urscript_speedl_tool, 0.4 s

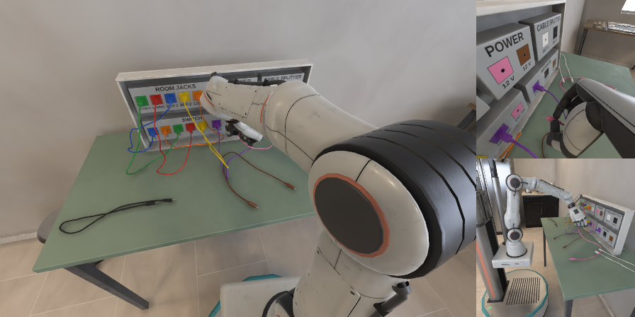R 2 473 618, -30 87 39, 94 18 30, 0, tips 24 53 155, 26 78 157, 10 64 89, -14 61 79, -32 60 72. Base. Camera 583, 0 70 72, 100 0 0

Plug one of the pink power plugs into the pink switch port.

speedl(in_tool([0.032, -0.023, 0.062, -0.06, 0.01, 0.19]), a=5)
rq_move(255)
set_thumb([0.000, 0.000, 0.000])
set_index([0.000, 0.000, 0.000])
set_middle([0.000, 0.000, 0.000])
set_ring([0.000, 0.000, 0.000])
set_little([0.000, 0.000, 0.000])
set_base([0.000, 0.000, 0.000])
